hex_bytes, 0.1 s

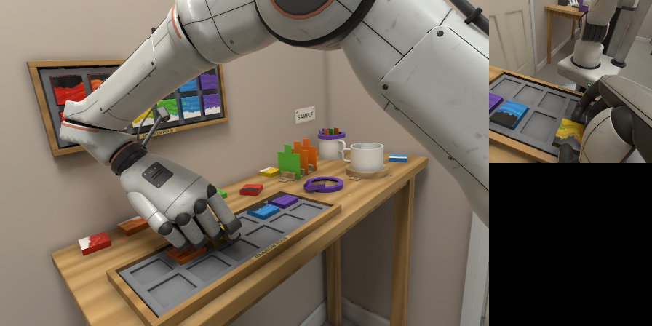R -75 262 486, 32 90 31, 69 1 -73, 28, tips 23 31 155, 24 99 156, 9 63 94, -14 58 83, -31 57 75. Base. Camera 280, -3 26 97, 100 10 0

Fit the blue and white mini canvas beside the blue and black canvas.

8307FB7C1800800800CDF80080080080080080080080483F8017F37FB7F37FD7FA800800800
